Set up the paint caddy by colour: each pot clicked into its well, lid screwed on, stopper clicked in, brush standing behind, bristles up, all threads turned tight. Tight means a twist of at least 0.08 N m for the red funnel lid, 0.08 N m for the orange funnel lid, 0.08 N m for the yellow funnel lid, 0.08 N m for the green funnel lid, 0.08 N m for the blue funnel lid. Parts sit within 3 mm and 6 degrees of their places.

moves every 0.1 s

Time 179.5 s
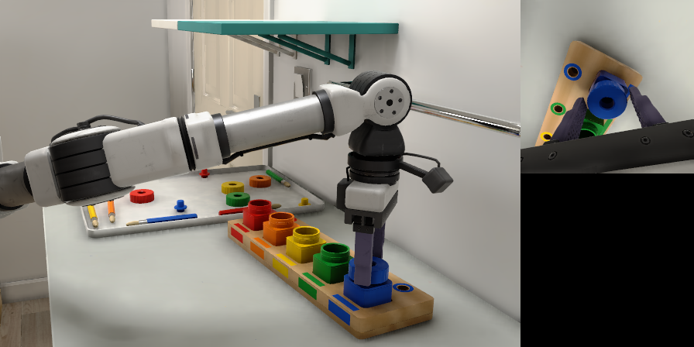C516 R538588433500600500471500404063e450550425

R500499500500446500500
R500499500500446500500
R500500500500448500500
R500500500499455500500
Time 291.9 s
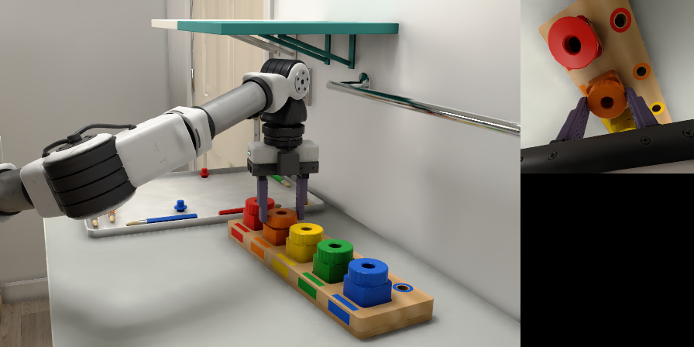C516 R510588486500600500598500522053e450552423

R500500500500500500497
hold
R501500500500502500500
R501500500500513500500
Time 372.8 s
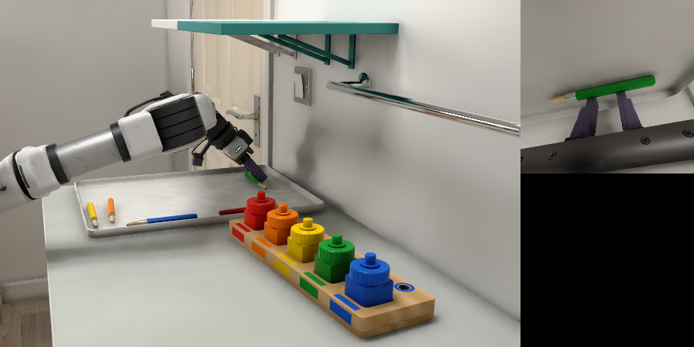C516 R501600600563574523465500594028e465549496

hold
R500494501
R500488501501501501500
R500485500506505506500
R500486499511509512500
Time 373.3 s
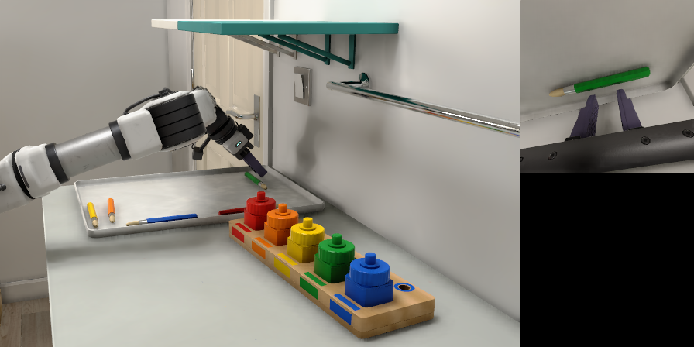C516 R501596600561576524468496595028e465548495

R500492498516514518500
R499497498519518522500
R499499497520521525500
R498498498519522527500
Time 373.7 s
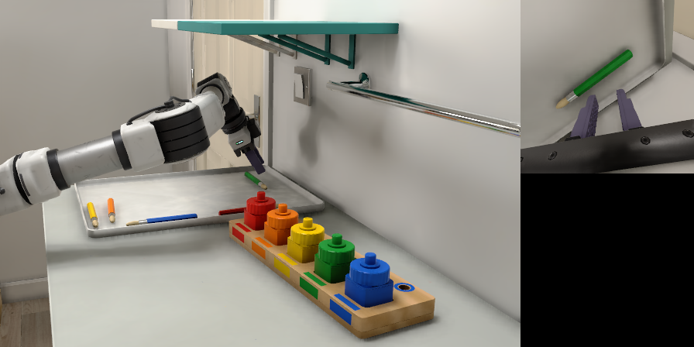C516 R501594599543585532498466594028e467553491

R498498498517522527500
R498498498516522528500
R499498498514523528500
R499497497512523529500
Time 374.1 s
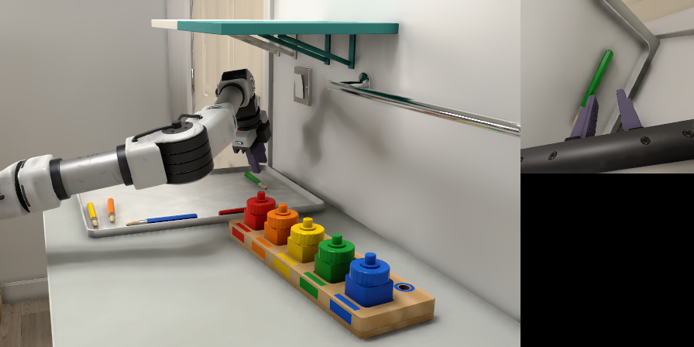C516 R501593598519589542544454577028e469561487

R498497498510522530500
R498497497508522531500
R498497497506522531500
R498496497505521530500
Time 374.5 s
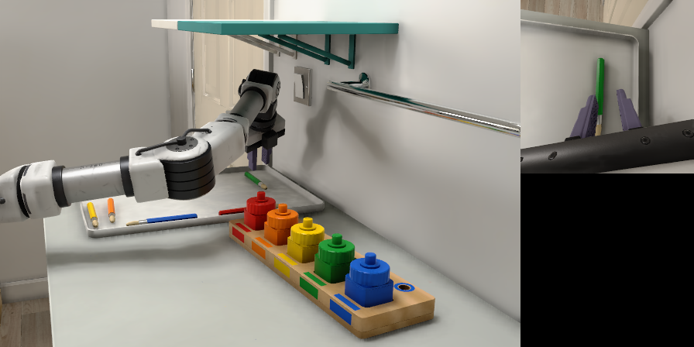C516 R500592597494586550582476551028e470567487

R498496498503517525500
R499497499502512519500
R499499500501506510500
R500500500
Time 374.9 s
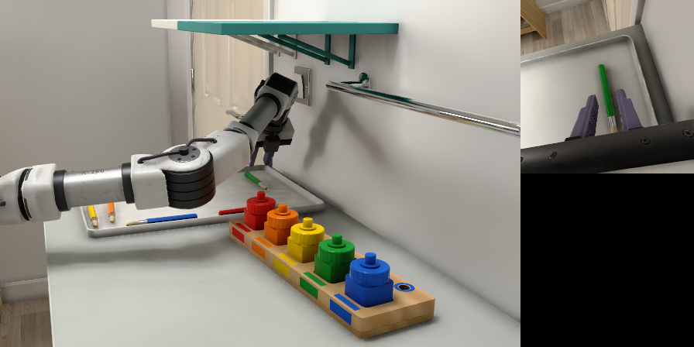C516 R499591596480580556594500534028e470570487

hold
hold
hold
Re499485496
Re498473494
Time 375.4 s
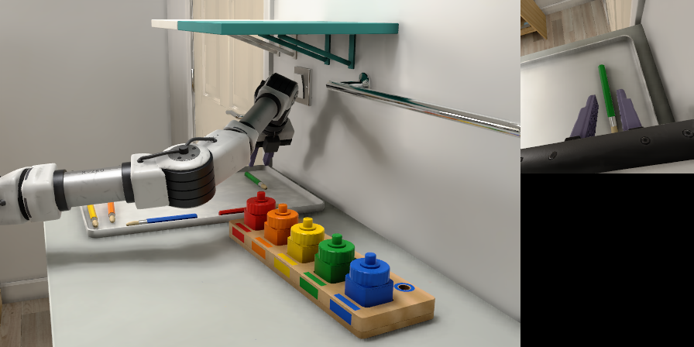C516 R499591596480581556594500534028e470568486

R501500498e497470494
Re496472496
Re494471497
R501499500500501500500e493472499
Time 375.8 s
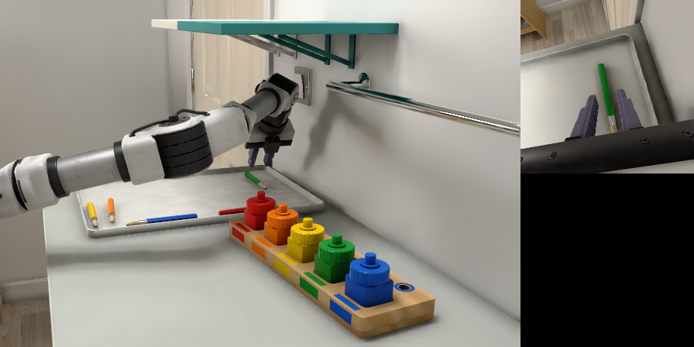C516 R499591596480581556594500535028e468555484

Re495482500
R501500499
hold
R500500500
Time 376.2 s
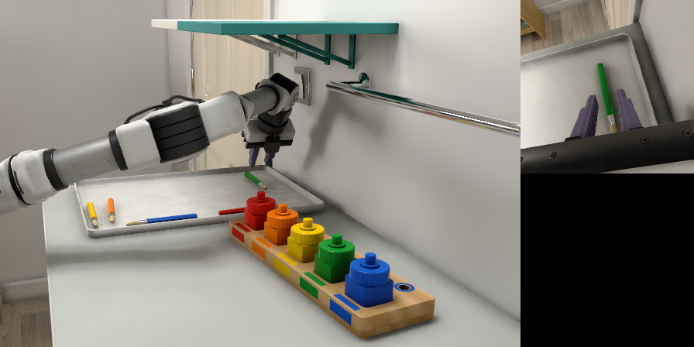C516 R499591596480581556594500534028e467551484

hold
hold
R499502500503499502500
R498505499506499503500
R497510499508499503500
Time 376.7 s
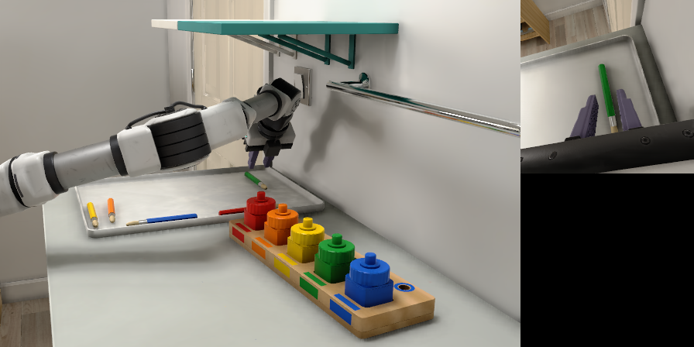C516 R499592596477577560594501535028e468553482

R497513499510498503500
R497517499507498503500
R499520499503499502500
R500516500
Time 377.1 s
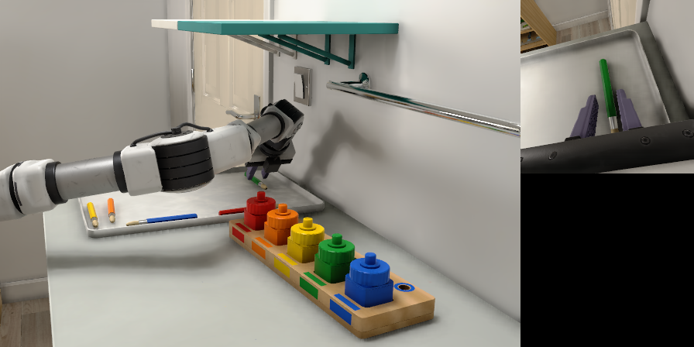C516 R498600596473571565593501537028e470561478

R500511500
R500505499
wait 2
R500500500500500500479
hold
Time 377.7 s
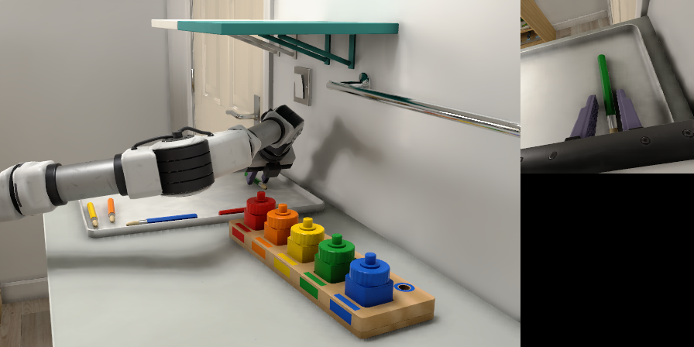C516 R498601595474571565593501537028e470563477

hold
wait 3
R500500500500500500495
hold
hold
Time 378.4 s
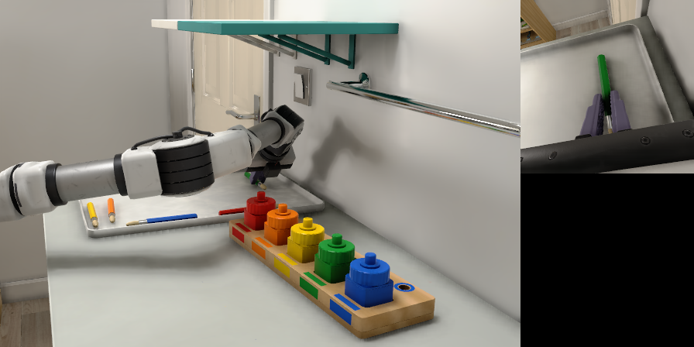C516 R498601595474571565593501537012e470563477

R500494500
R500487500
R500477499500500499500
R500472495499500498500
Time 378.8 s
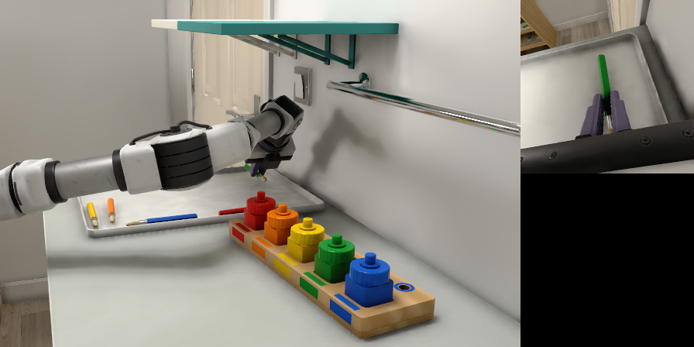C516 R498595595474571565593500537012e470560477

R499475481496499495500e494475487
R498483466493498492500e492471476
R501490450490497488500e489470466
R505494440487496486500e487472463
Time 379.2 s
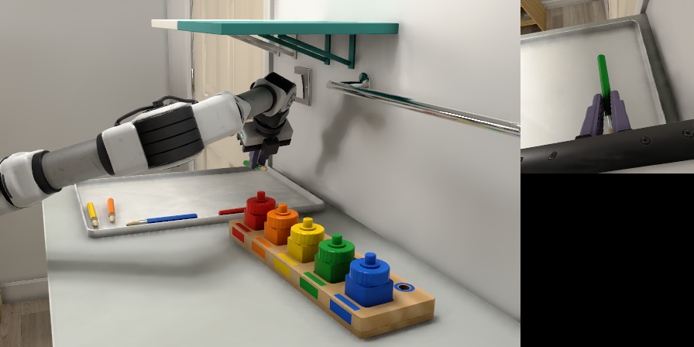C516 R498588579484581556591491540012e466549468

R511496435485495485500e488482464
R517495435485494484500e491494467
R523495436484494484500e494503472
R528494438483494484500e493500477
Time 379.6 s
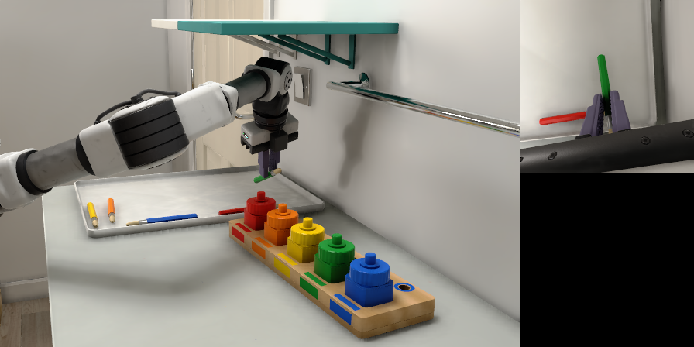C516 R507586552501593537584479550012e462545453

R532494440483494484500e494499482
R535493441483494485500e494497485
R536493441482494486500e496502487
R537492441482494486500e495500487
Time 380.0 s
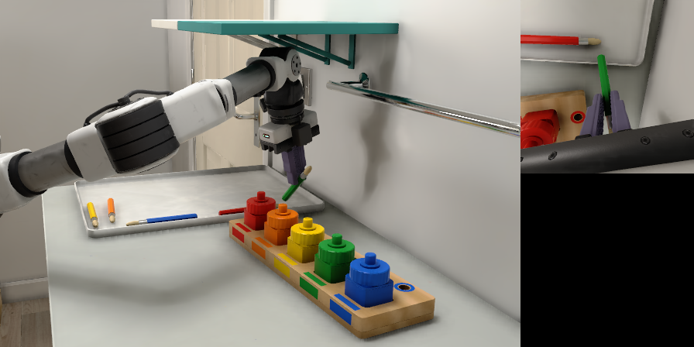C516 R521583527520597514574476563012e460544446

R537492440482494486500e492494487
R536491440481493486500e493498486
R533490440481494487500e492500484
R529490439481495487500e490497482
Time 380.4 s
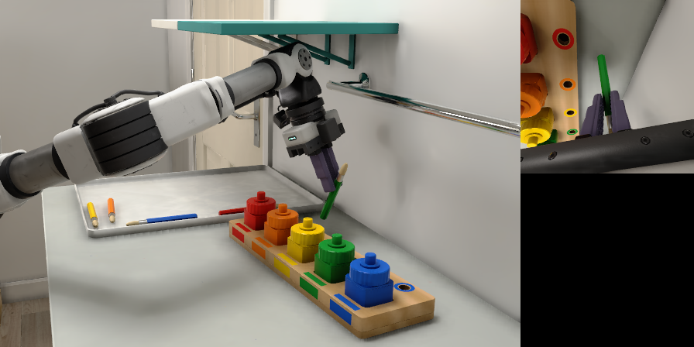C516 R536579501538592491564481574012e457544440

R524488437480495488500e489501479
R519487436480494489500e485500475
R512488435482495490500e481500470
R506488437483496491500e480505468
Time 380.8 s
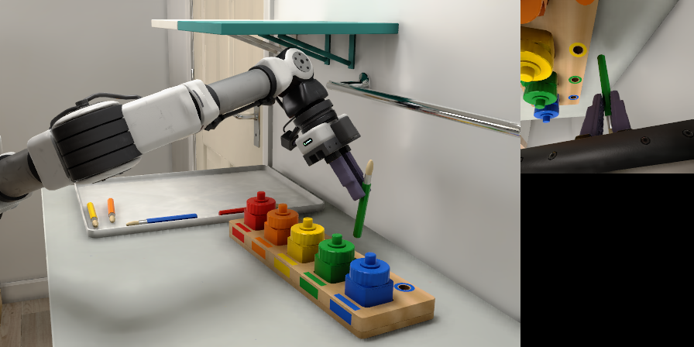C516 R543573474554579471556493583012e451543429

R500493446487497493500e480506470
R497500457490498495500e481502476
R497505473494499497500e487502484
R499507488497500499500
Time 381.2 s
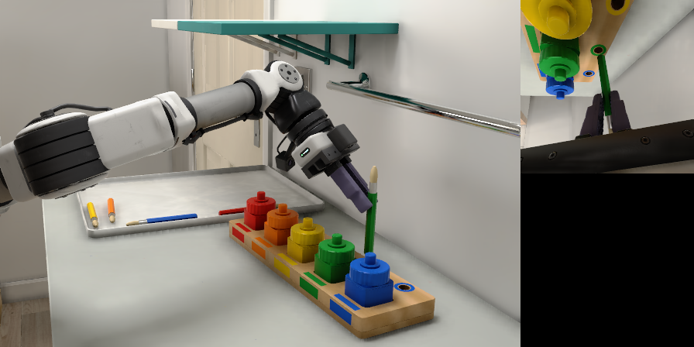C516 R542573458560571463553500585012e443545419

R500505497
R500502500
hold
hold
R500502501
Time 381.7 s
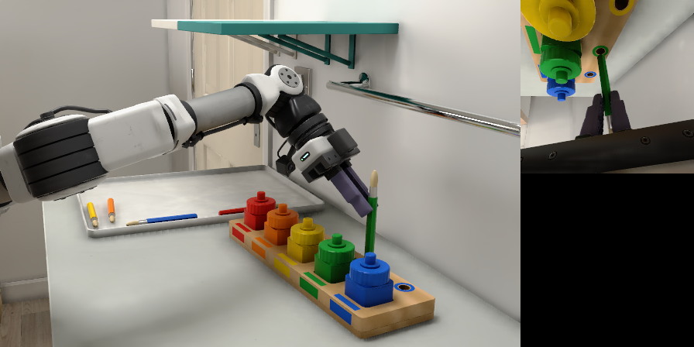C516 R543574458560571462554500584012e443546418

R501504500499500500500
R501507500
R501509500
R500510500
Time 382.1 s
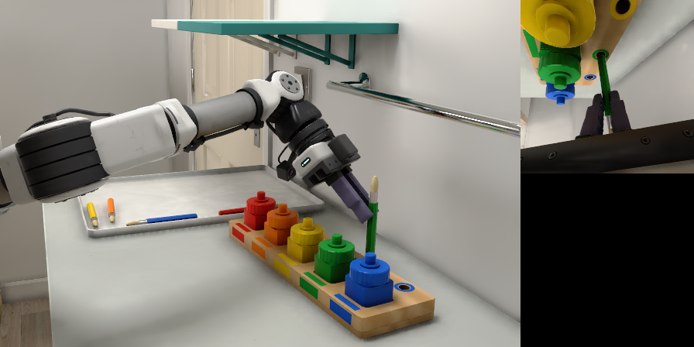C516 R543577458560571462554501584012e443547418

R500511500
R500511500
R500511500
R500508500
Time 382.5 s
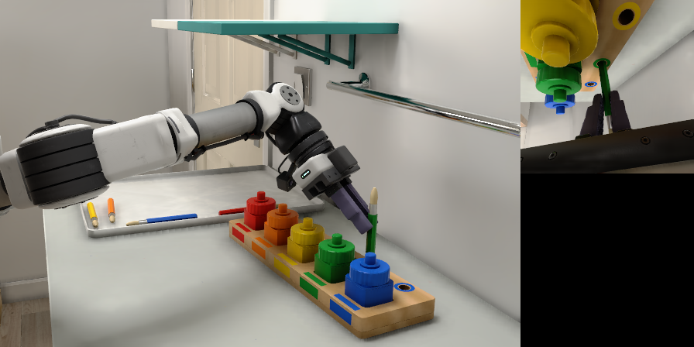C516 R543581458560571462554501584012e444548417

R500505500
R500503500
R500503500
R500503500500500501500
hold
R500503500500500501515
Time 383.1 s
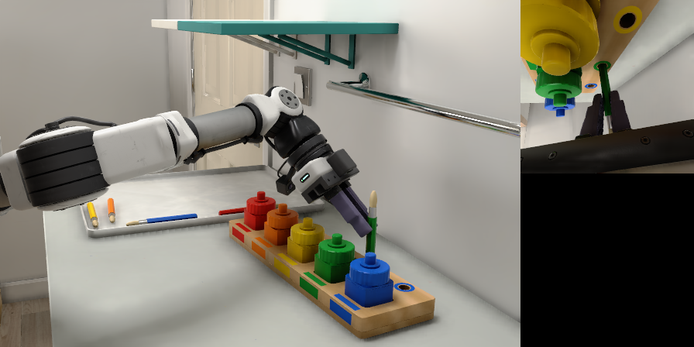C516 R543582458560570461554501584012e444549417

hold
hold
hold
hold
